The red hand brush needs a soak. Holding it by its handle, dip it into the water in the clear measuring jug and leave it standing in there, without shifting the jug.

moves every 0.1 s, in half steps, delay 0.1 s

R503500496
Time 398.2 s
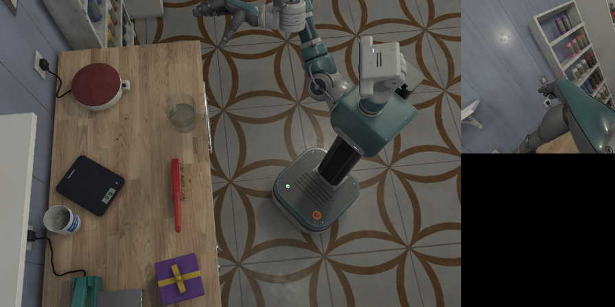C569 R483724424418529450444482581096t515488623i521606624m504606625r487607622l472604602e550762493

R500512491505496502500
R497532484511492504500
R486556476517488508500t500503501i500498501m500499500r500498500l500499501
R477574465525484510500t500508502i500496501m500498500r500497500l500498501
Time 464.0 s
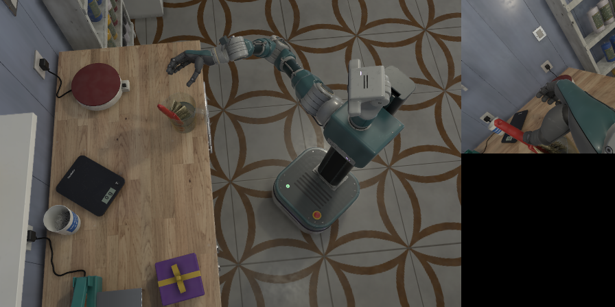C569 R452807438441525423420496560072t515503625i521590625m504590626r488591622l473591608e546856497

hold
R501500497
R500500496
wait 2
R502498499
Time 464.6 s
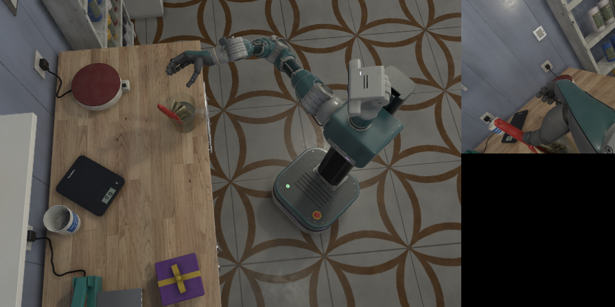C569 R452808437441525423420496560073t515503625i521591625m504590626r488591622l473591608e545856497

hold
hold
hold
hold
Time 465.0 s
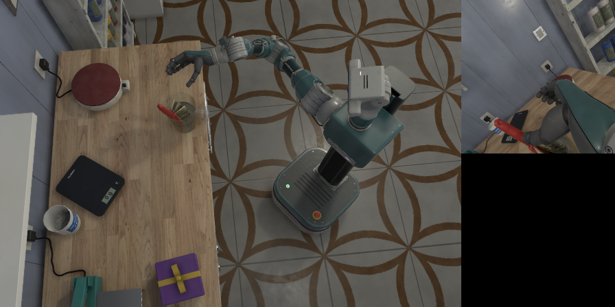C569 R452807437441525423420496560073t515503625i521591625m504590626r488591622l473591608e545856497

hold
hold
hold
hold
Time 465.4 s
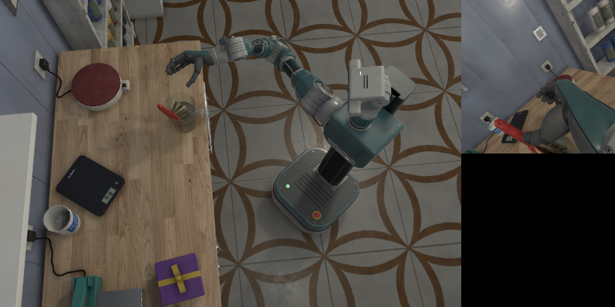C569 R452807437441525423420496560073t515503625i521591625m504590626r488591622l473591608e545856497

done
